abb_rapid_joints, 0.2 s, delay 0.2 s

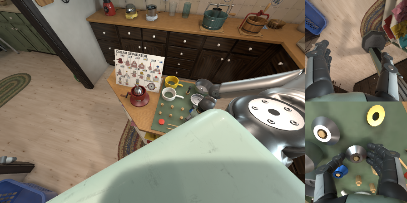R joints 76 95 -125 125 -46 -23 16, 224 -433 31, -1 2 -100, -6 100 2, 54, tips 0 -37 145, 23 35 147, 0 35 147, -23 35 147. L joints 5 139 -14 130 -50 32 -136, 348 437 365, 0 0 -100, 0 -100 0, 126, tips 0 76 145, 23 -74 147, 0 -74 147, -23 -74 147. Torso joints 827. Base. Head -29 57. Camera 113 -34 740, 47 -26 -84, -48 -88 0
T_ROB_R: MoveAbsJ [76.1,94.8,-125.0,124.8,-46.1,-23.4,16.4], vmax, fine, tool0;
T_ROB_R: g_MoveTo 53.8;
T_ROB_R: Set_thumb [0.0,-36.7,145.1];
T_ROB_R: Set_index [23.0,34.7,147.0];
T_ROB_R: Set_middle [0.0,34.9,146.8];
T_ROB_R: Set_ring [-23.0,34.6,146.9];
T_ROB_L: MoveAbsJ [4.7,139.0,-13.9,130.3,-50.2,31.7,-136.4], vmax, fine, tool0;
T_ROB_L: g_MoveTo 126.1;
T_ROB_L: Set_thumb [0.0,75.7,144.9];
T_ROB_L: Set_index [23.0,-74.1,146.5];
T_ROB_L: Set_middle [0.0,-74.1,146.5];
T_ROB_L: Set_ring [-23.0,-74.1,146.5];
Set_torso [827.0];
Set_base [0.0,0.0,0.0];
Set_head [-28.6,57.3];

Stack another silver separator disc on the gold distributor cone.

T_ROB_R: g_MoveTo 34.8;
T_ROB_R: Set_thumb [0.0,-27.8,143.2];
T_ROB_R: Set_index [23.0,28.7,146.0];
T_ROB_R: Set_middle [0.0,29.5,146.0];
T_ROB_R: Set_ring [-23.0,30.5,145.9];
